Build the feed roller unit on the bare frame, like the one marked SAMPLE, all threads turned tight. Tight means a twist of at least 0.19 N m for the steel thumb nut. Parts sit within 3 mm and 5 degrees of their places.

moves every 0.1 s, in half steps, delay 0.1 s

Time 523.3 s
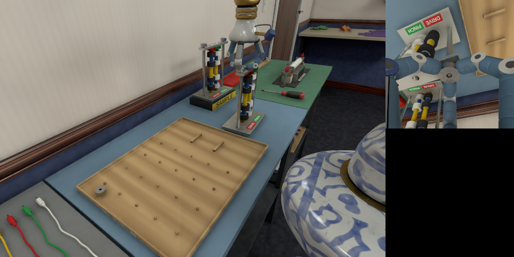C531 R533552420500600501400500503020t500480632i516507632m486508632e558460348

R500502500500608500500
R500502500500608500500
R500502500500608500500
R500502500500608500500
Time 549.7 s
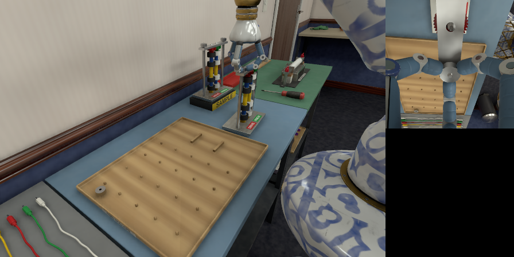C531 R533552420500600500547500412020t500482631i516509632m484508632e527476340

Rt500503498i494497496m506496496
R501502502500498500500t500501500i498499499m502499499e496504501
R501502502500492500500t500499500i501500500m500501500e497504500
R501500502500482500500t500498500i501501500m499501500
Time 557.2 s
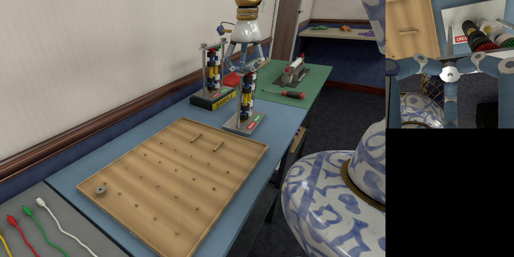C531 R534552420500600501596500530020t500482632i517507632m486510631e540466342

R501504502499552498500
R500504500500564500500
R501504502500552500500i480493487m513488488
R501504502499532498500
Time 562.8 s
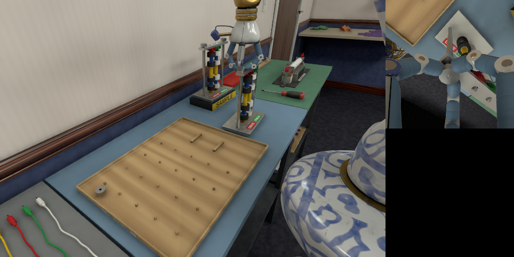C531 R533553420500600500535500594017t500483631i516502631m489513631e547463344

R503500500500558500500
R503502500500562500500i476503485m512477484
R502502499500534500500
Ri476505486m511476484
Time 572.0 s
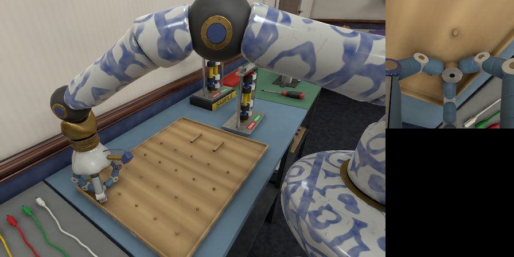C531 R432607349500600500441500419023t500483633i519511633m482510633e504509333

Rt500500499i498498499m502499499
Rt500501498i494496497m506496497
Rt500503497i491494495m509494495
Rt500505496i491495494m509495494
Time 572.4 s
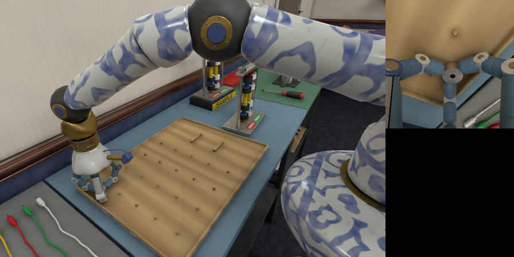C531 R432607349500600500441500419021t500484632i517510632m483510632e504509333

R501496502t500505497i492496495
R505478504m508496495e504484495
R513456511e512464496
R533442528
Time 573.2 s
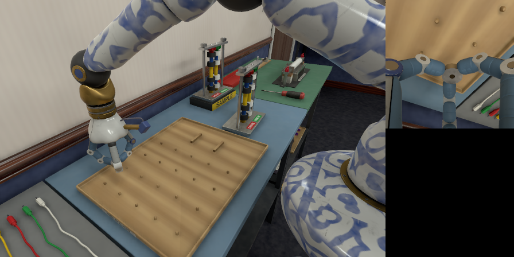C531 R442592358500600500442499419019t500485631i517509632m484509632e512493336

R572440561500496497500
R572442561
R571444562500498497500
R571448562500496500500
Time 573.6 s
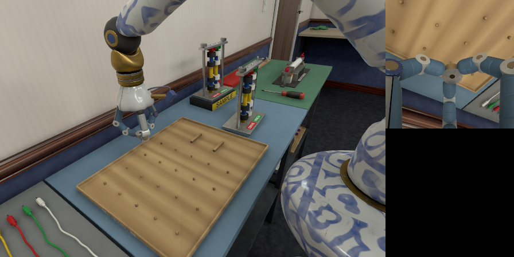C531 R460577373500600500444500417019t500485631i517509632m484509632e524479341

R573450563
R575450564500496497500
R573452563e543470508
R575454564500498497500e542474506
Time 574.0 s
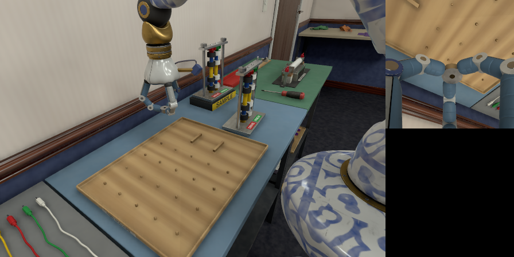C531 R474568384499600500446500416019t500485631i517509632m484509632e536470344

R576456566500498500500
R576460566500496500500
R574460567
R576462566500498497500
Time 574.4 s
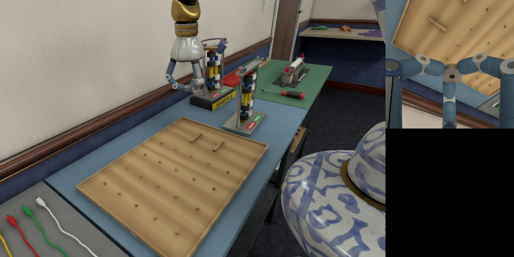C531 R493557400499600500448500414019t500485631i517509632m484509632e546464346

R577464568502496499500
R577468568500496500500
R578470569
R578472569500498500500
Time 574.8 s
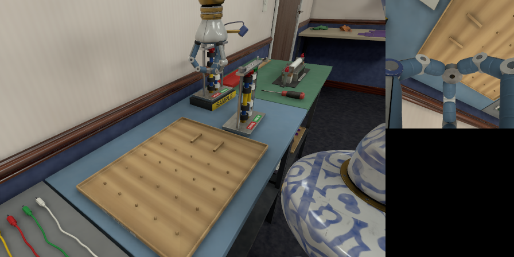C531 R510550414499600500450500413019t500485631i517509632m484509632e554462350

R580476568502496499500
R580478568
R581480570500498500500
R582484571500496500500
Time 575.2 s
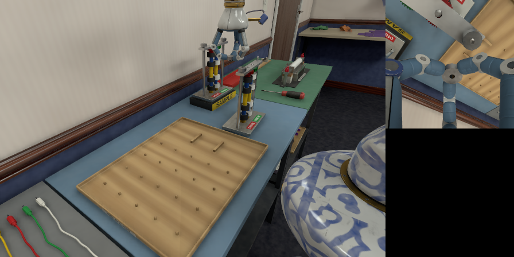C531 R528544429500600500452500412019t500485631i517509632m484509632e559463355

R580488572
R578494569502498499500
R576498566
R562500554
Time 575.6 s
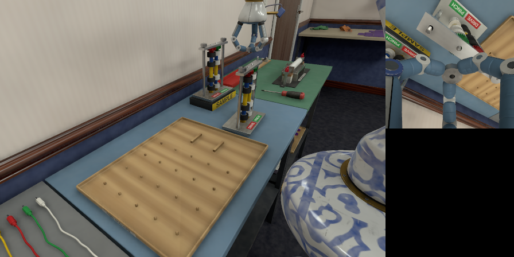C531 R544542442500600500454500411019t500485631i517509632m484509632e564466364

R544502540
R524502519
hold
hold
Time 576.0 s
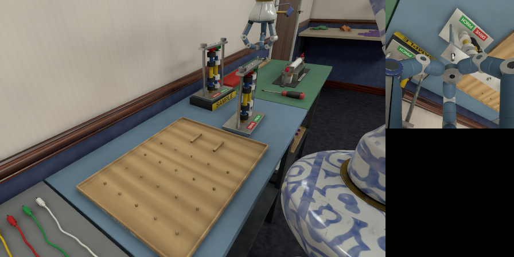C531 R554543451500600500454500411019t500485631i517509632m484509632e567470371

hold
R500508500e490502500
R500518497
R498522497
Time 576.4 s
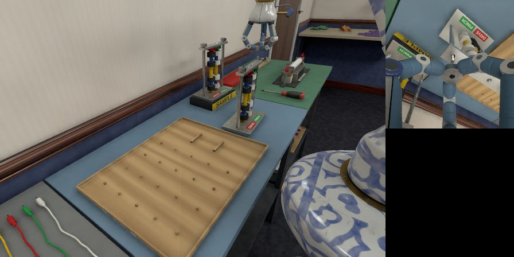C531 R554544451500600501454501411019t500485631i517509632m484509632e566470370

R502518499
R500516500
R500510500
R500508500
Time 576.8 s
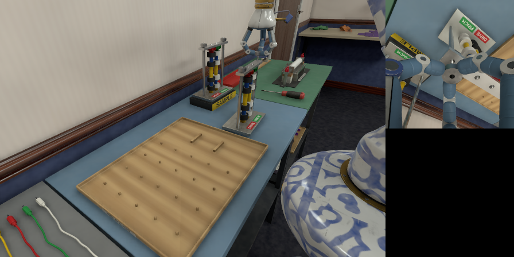C531 R554548451500600501454501411019t500485631i517509632m484509632e566471370

R500506500
R500504500
hold
hold
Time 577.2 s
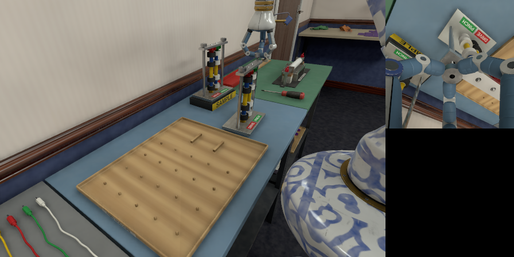C531 R554549451500600501454501411019t500485631i517509632m484509632e566471371

hold
R500504500
R500510500
R500512500
R500512500
R500506500500510500500
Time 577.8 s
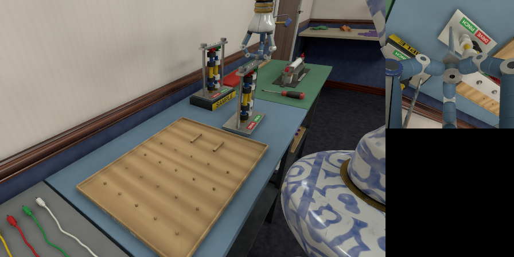C531 R554551451500600501454501411019t500485631i517509632m484509632e565471371

R500502500500528500500
R500502500500562500500
R500502497500592500500
R500502497500606500500
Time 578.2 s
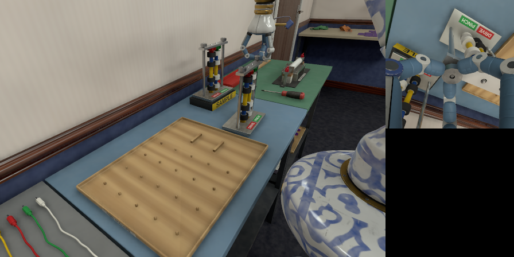C531 R554552451500600501434501425019t500485631i517509632m484509632e564471371

R500502497500608500500
R500502497498610501500
R499502498498610501500
R498502497500608500500e472508496
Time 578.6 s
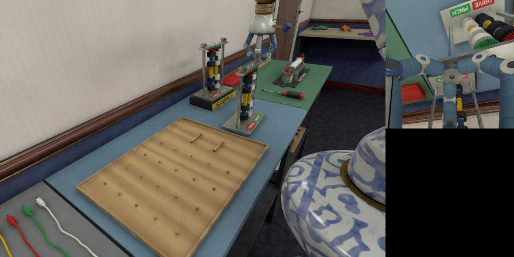C531 R555552450500600501400500495019t500485631i517508632m484509632e561472370

R498502497499608498500i491498496m507496496
R496502498499610498500
R497502500500610500500
R497502500500610500500
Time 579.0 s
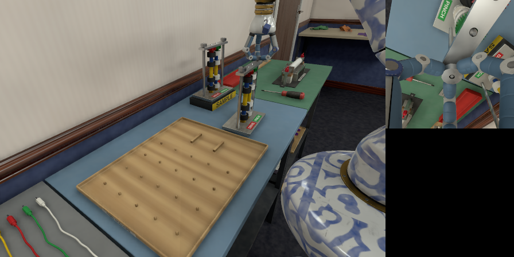C531 R554552449501600500428500569019t500484631i517508631m484509631e555474369

R497502500500610500500
R497502500500608500500e472512499
R497502502500608500500
R497504502500608500500
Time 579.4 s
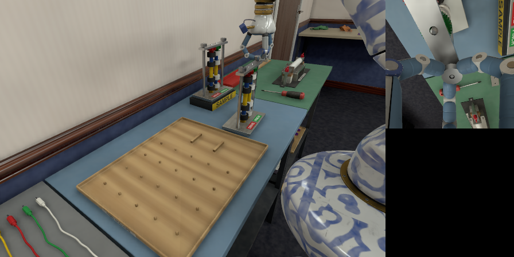C531 R554552449500600500501499600019t500485631i517509632m484509631e550475368

R498502501500610500500
R500502503500610500500
R500504503500608500500e472522503
R500504503500608500500i492499496m507495496
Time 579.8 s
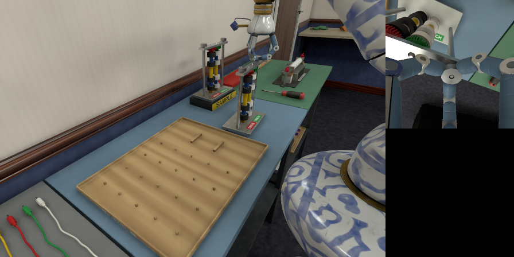C531 R553552449500600501566499575019t500484631i517508631m484509631e545478369

R501502504500610500500
R502502503500610500500
R502504503499610498500
R502502503499610498500
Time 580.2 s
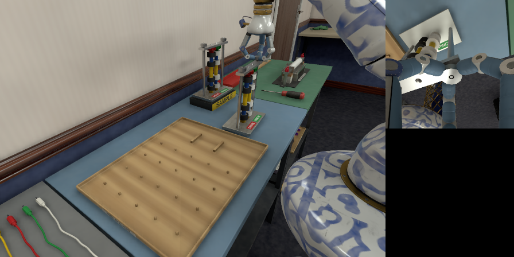C531 R553552450500600501600500493019t500484631i516509631m483508631e540483369

R502502503500608500500e478526507
R504504502500608500500
R504504502500604500500
R503502500500580500500
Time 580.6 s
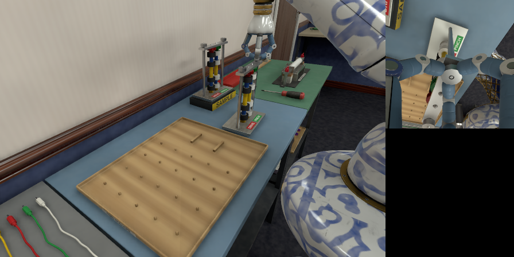C531 R553552450500600501563500423019t500485631i516510631m483508632e536488370

R503502500500552500500
R503504500500526500500m509497496
hold
hold
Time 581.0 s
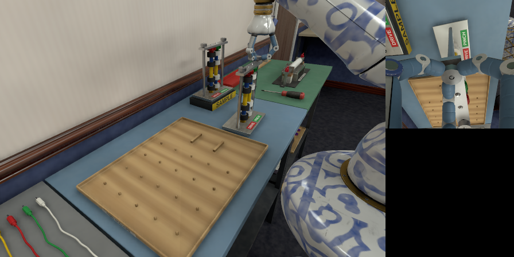C531 R554552451500600501525501403019t500485631i516510631m483508632e535489371

R500502500500496500500t500504498i495498498m507497497
R500502500500492500500t500501499i498499499m502499499
R502502499500482500500t500499500i500500499m499500500
R502502499500468500500t500499500i501500500
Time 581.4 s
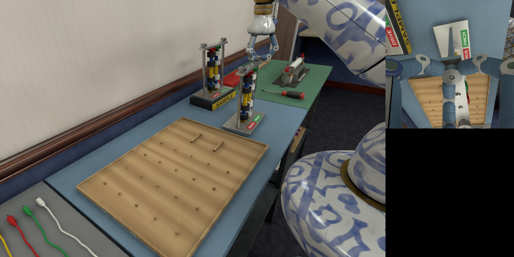C531 R553552451500600501527501404020t500484631i516510631m483508632e535489371

R500504500500436500500t500498500i502501500m499501500e507494502
R501502502500406500500t500498500i502501500m499502500
R500498500500394500500t500493500i505503500m496504500
R502498499500392500500t500494501i504502501m497505500
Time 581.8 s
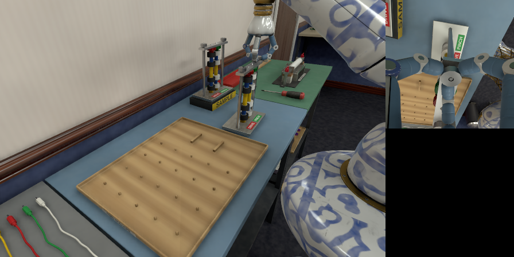C531 R553552451500600501566500425025t500482631i518511631m479509632e537487370

R500498500500392500500t500495501i503501501e516482498
R500498500500394500500m500501500
R499498498500392500500
R500498497500392500500
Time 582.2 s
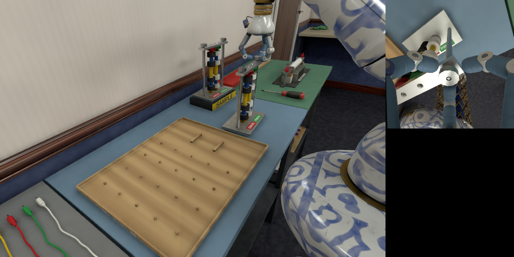C531 R554552451500600500599500486034t500476632i521513632m477513632e541483370

R502498499500392500500
R500498500500392500500e519486499
R500498500500392500500
R499498498498392501500
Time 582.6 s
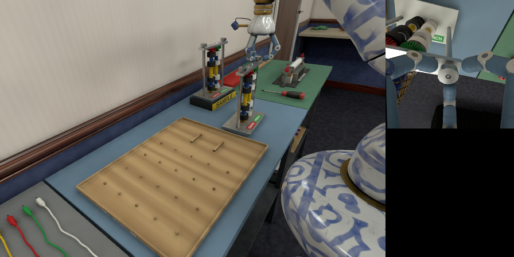C531 R554552450501600501571499570034t500475632i522513632m478513632e545479369

R502498499498392501500
R500498500500392500500
R499500498500392500500
R500498497500392500500e517490500
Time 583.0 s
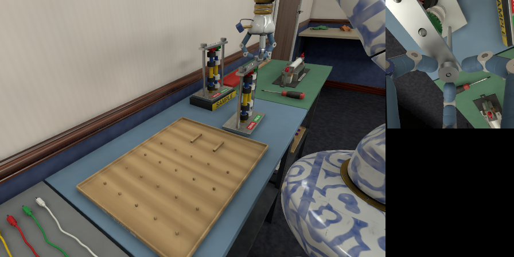C531 R554552450500600500508500600034t500475632i522513632m478513632e551476369

R502498499500392500500
R500498500500394500500
R500500500498392501500
R500500500498392501500
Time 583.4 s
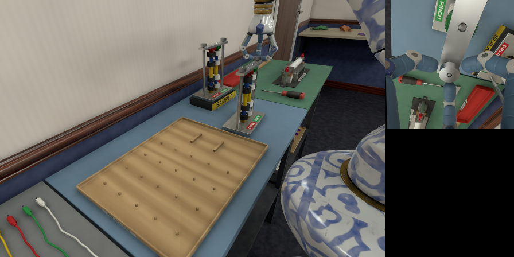C531 R554552450501600501426500568034t500475632i522513632m478513632e555474369

R500498500500392500500
R500498500500394500500
R500500500500392500500e516496501
R498500501501392502500
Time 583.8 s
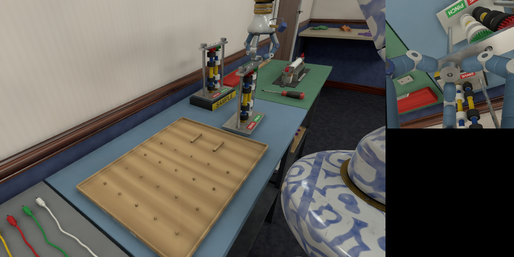C531 R554551450501600500400501503034t500475632i522513632m478513632e560472370

R499500498500392500500
R502498499500398500500
R500500500500422500500
R500500500500450500500
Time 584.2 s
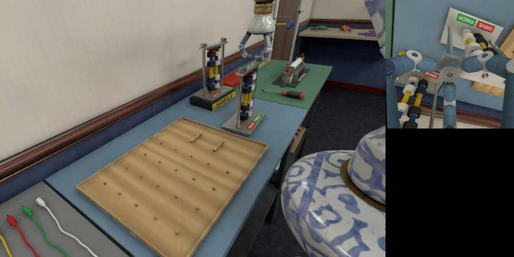C531 R554552450500600500435501424034t500475632i522513632m478513632e564471371

R500500500500476500500
hold
hold
Rt500503500i498499500m502499500
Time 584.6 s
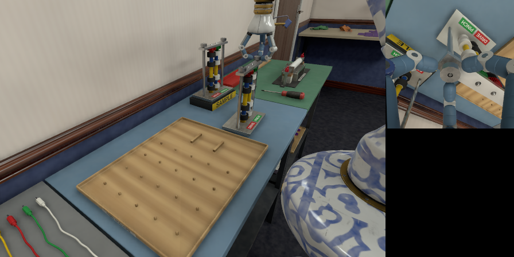C531 R554552450500600500454501411034t500475632i522513632m478513632e566471371

Rt500505500i496498500m504498500
Rt500505500
Ri496498500m504498500
Rt500503500i496498500m504498500
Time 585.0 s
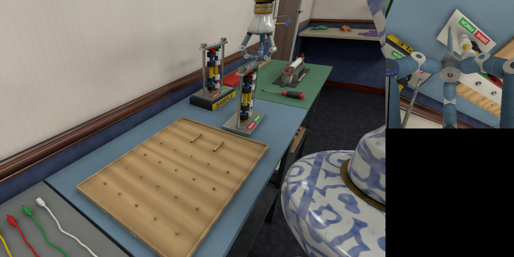C531 R554552450500600500454501411027t500479632i519511632m481511632e566471371

Ri496498500m504498500
Rt500498500i501500500m504498500
Rt500500499i498499499m501499499
Rt500503498i495497497m504497497
R500500500t500505498i493496496m505497496
R500498500500506500500t500503498i495497497
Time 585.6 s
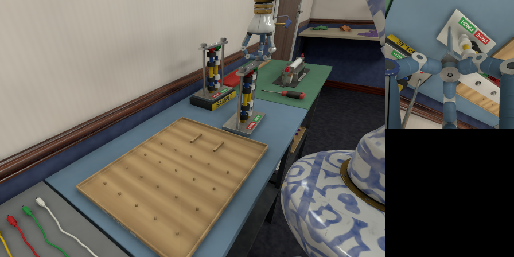C531 R554552450500600500454501411022t500481632i516510632m484509632e566471371

R500498500500542500500t500503498i494497497
R500500500500582500500
R500500500500600500500t500504498i493497496m505497497
R500498500500602500500m506496497e475504496
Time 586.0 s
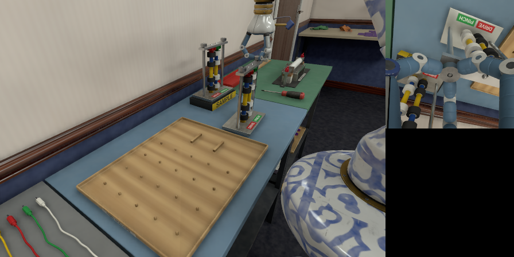C531 R554552450500600500429501430021t500481632i516509632m485509632e564471371

R500498500500602500500t500505498i492496495m507496496
R500500500500604500500t500505497i491496494m507496495
R500500500500604500500
R500500500500602500500i491496495
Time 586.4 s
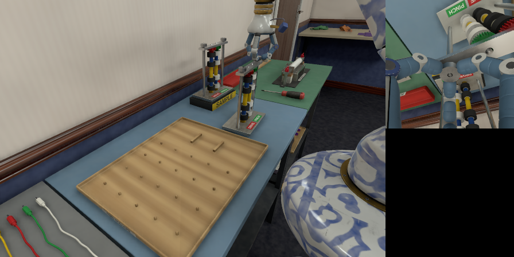C531 R554552450500600501400500509020t500482632i516509632m485509632e559472370

R500500500500602500500
R500500500500604500500
R500500500500602500500e474512499
R500500500500602500500
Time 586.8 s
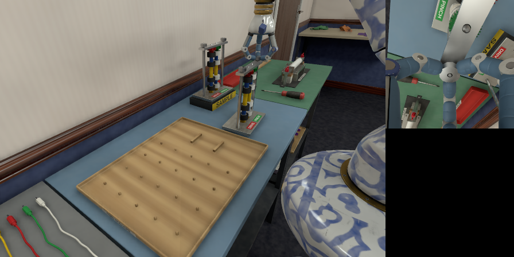C531 R554552450500600501428500569020t500481632i516509632m485509631e556473369

R500500500500602500500
R500500500500602500500
R500500500499604498500
R501500502500604500500
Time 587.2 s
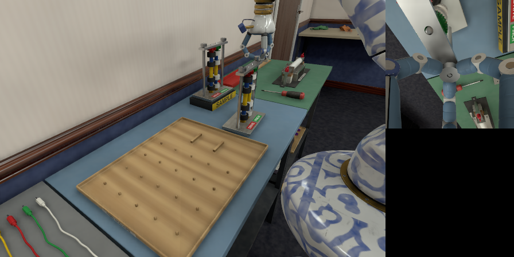C531 R554552450500600501506499600020t500481632i516509632m485509631e551476369

R501500502500604500500
R500500500500602500500e474518502
R500500500500602500500
R501500502500604500500
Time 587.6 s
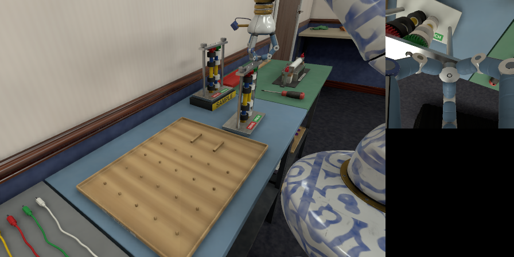C531 R554552450500600501574499567020t500481632i515509632m484509631e546479369

R501500502500604500500
R501500502500602500500
R500500500500602500500e477520502
R501500502500602500500
